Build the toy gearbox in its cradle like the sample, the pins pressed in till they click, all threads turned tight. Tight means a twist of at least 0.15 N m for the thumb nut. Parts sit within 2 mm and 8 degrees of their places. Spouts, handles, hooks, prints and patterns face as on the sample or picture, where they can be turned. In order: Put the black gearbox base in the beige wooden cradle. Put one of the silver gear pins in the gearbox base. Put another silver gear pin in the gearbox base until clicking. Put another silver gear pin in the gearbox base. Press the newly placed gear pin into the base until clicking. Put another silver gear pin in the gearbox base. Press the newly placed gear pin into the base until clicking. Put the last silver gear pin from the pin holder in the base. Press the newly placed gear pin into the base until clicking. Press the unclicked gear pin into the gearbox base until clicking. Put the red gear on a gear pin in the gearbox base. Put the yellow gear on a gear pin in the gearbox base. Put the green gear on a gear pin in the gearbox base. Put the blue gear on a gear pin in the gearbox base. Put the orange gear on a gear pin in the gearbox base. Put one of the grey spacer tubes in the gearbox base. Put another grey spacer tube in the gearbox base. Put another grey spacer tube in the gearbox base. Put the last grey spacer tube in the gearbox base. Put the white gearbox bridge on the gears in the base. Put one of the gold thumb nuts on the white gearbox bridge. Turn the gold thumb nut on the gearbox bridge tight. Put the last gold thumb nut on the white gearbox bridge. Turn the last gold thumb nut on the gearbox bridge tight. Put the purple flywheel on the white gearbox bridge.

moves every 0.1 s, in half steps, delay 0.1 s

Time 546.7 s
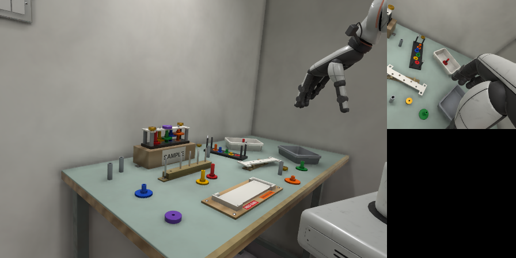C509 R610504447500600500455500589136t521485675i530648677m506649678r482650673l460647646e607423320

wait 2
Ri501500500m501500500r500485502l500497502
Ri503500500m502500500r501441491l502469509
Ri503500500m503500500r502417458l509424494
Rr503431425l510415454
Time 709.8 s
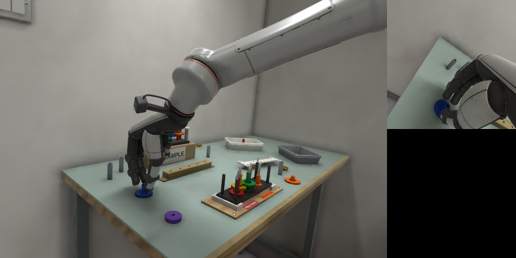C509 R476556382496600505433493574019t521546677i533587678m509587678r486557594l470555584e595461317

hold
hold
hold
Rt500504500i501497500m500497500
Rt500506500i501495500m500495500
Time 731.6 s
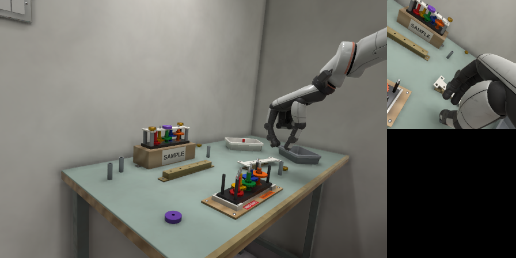C509 R577536431497600502433496574020t521545677i533587678m508588678r486557594l470556584e624455307

R526514528
R514518513502500501500
R505514503
R503506499
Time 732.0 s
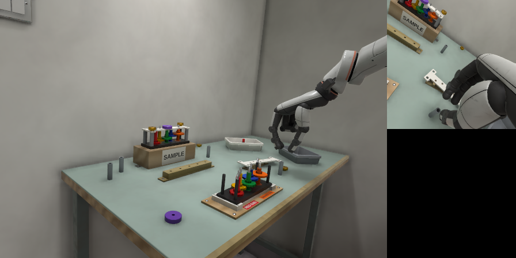C509 R582540437496600503433495574020t521545677i533587678m508588678r486557594l470556584e624455313

hold
hold
R499514497
R496532498
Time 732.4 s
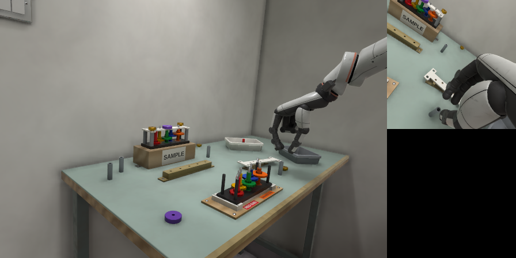C509 R582540437496600504433495574020t521545677i533587678m508588678r486557594l470556584e624455313

R496542498
R497544496
R501536498
R501528498
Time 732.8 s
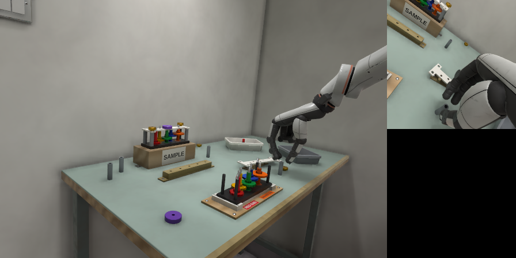C509 R581549437496600503433495574020t521545677i533587678m508588678r486557594l470556584e623456316

R501514498
hold
hold
hold
Rt500506500i500496501m501495500
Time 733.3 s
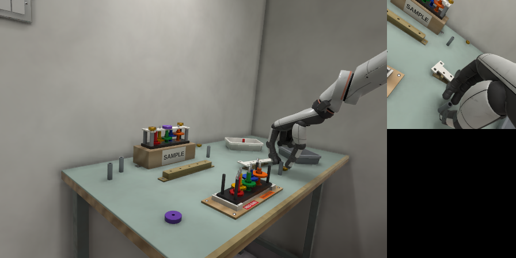C509 R581552437496600504433495574020t521545677i533587678m508588678r486557594l470556584e623456317

hold
Rt500506500i500495500m500494500
Rt500506500i500493500m500494500
Rt500505500i500493500m500494500
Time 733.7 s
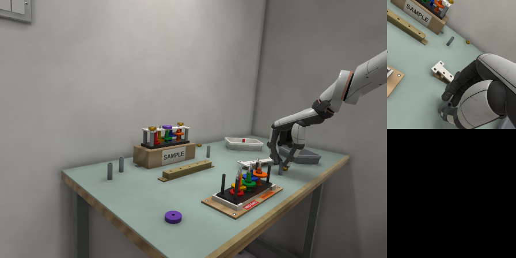C509 R581552437496600504433495574009t522552677i534582678m509582678r486557594l470556584e623456317

Rt500506499i500493499m500494499
Rt500504499i500498499m500498499r500500499
Rt500505498r500500496l500500497
R501490498l500500496
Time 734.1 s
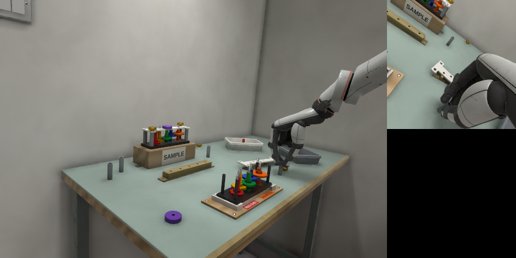C509 R581552437496600504433495574003t522553677i534577679m509579679r486557593l470556584e623456317

R500472500i499498499m499498498r500500496
R499444497500502500500r500501497l500501497
R494420490
R480412477501506498500r500501497
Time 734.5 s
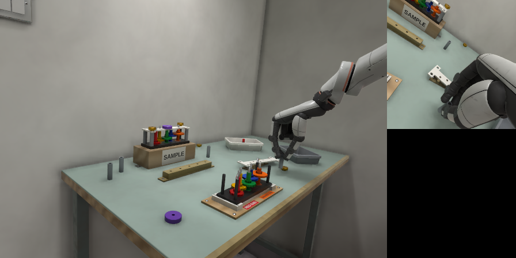C509 R580544437496600504433495574003t521554677i534578678m509579678r486557588l469556579e623455315

R464424465501510498500
R448444448500514500500
R436464435500516500500
R428478425500518500500
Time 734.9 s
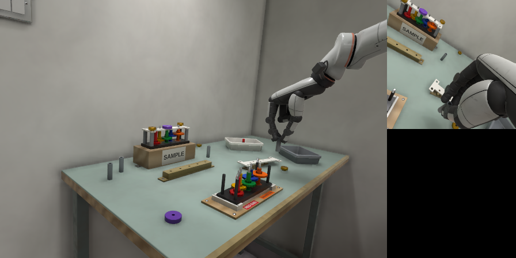C509 R571529428497600505440495580003t521554677i534578678m508579678r486558586l469557579e625455304

R424488423498520499500
R424490423497520501500
R425490425499520502500
R425490425499520502500
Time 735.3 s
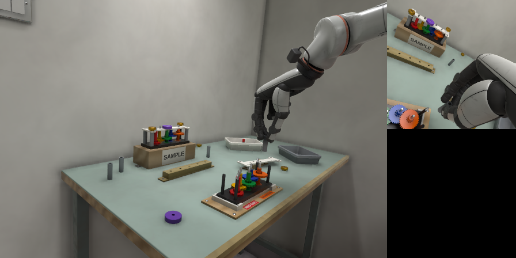C509 R555526411498600505452494588003t521554677i534578678m508579678r486558586l469557579e630455293

R423492425498520499500
R425490425498520499500
R425490425497520501500
R428494429497520501500
